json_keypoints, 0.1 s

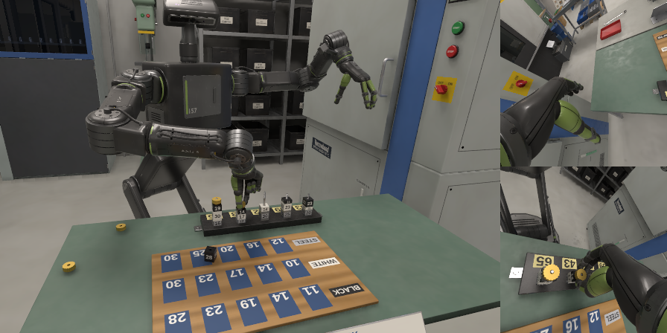R 433 -123 83, 0 0 -100, -53 85 0, 19, tips 14 30 124, 23 64 125, 6 63 124, -10 40 58, -21 40 52. L 502 330 336, 0 0 -100, -100 0 0, 96, tips 15 12 123, 21 -106 124, 4 -106 125, -13 -107 122, -28 -104 102. Base. Camera 994 -674 480, -65 68 -34, 71 70 3
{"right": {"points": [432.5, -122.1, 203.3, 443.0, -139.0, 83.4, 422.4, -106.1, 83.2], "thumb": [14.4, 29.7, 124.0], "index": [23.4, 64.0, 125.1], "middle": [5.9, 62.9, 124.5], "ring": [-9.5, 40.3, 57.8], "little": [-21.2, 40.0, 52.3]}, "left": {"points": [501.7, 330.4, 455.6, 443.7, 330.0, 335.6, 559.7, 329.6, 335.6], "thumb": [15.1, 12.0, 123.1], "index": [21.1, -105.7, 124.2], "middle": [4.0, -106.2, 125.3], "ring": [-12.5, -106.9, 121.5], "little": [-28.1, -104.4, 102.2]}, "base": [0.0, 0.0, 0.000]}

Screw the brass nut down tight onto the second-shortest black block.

{"right": {"points": [431.8, -123.2, 203.4, 433.2, -135.5, 83.5, 430.5, -111.9, 83.4], "thumb": [15.8, 38.9, 122.0], "index": [23.4, 59.0, 124.1], "middle": [5.8, 59.5, 123.1], "ring": [-10.4, 41.1, 57.1], "little": [-21.2, 40.8, 51.8]}, "left": {"points": [501.1, 329.5, 456.1, 443.1, 329.3, 336.1, 559.1, 328.9, 336.1]}}
